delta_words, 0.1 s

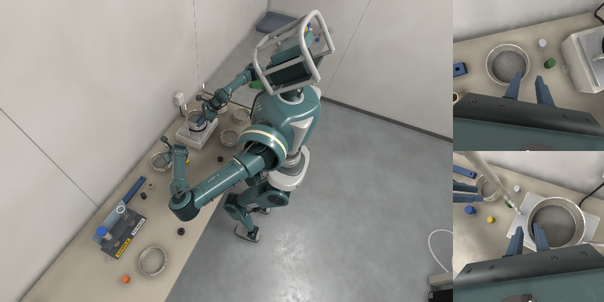R -110 945 870, -57 81 -11, -18 1 98, 22. L -238 1004 693, -32 82 47, 83 1 56, 30. Base. Camera 1085, 3 81 59, 100 -4 0

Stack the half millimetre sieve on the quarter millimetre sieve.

R right 20 up 30 away 10 tipaway 0 open 8 L left 9 down 24 away 14 tipaway 0 B500500500
